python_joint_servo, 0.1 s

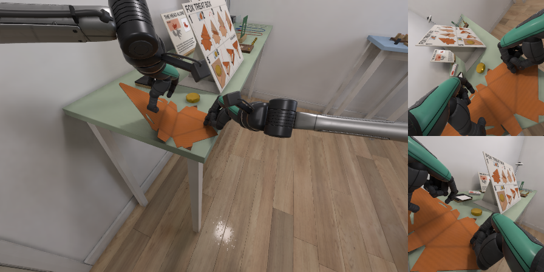R joints 108 58 -101 122 -147 37 -78, 578 -54 12, 21 57 -79, 97 0 26, 0, tips 21 44 80, 18 43 123, 6 44 75, -10 40 66, -22 39 60. L joints 130 34 -102 105 71 -74 48, 584 67 79, 10 29 -95, -93 37 2, 39, tips 15 -10 115, 15 -84 116, 6 -43 74, -10 -40 66, -21 -39 59. Torso joints 131. Base. Camera 213 -8 316, 71 -8 -70, -8 -100 2
right.servo_j([1.891, 1.019, -1.769, 2.128, -2.566, 0.637, -1.357])
right.gripper.move(0.000)
right.move_thumb(0.021, 0.044, 0.080)
right.move_index(0.018, 0.043, 0.123)
right.move_middle(0.006, 0.044, 0.075)
right.move_ring(-0.010, 0.040, 0.066)
right.move_little(-0.022, 0.039, 0.060)
left.servo_j([2.271, 0.587, -1.784, 1.836, 1.242, -1.294, 0.832])
left.gripper.move(0.039)
left.move_thumb(0.015, -0.010, 0.115)
left.move_index(0.015, -0.084, 0.116)
left.move_middle(0.006, -0.043, 0.074)
left.move_ring(-0.010, -0.040, 0.066)
left.move_little(-0.021, -0.039, 0.059)
torso.move(0.131)
base.move(0.000, 0.000, 0.000)

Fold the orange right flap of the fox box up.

right.servo_j([1.884, 1.014, -1.773, 2.119, -2.570, 0.636, -1.356])
right.move_index(0.017, 0.048, 0.125)
right.move_middle(0.006, 0.043, 0.074)
right.move_ring(-0.010, 0.039, 0.067)
right.move_little(-0.021, 0.038, 0.060)
left.servo_j([2.248, 0.419, -1.781, 1.553, 1.351, -1.397, 0.722])
left.move_thumb(0.015, -0.009, 0.115)
left.move_index(0.015, -0.085, 0.116)
left.move_middle(0.006, -0.043, 0.075)
left.move_ring(-0.010, -0.040, 0.065)
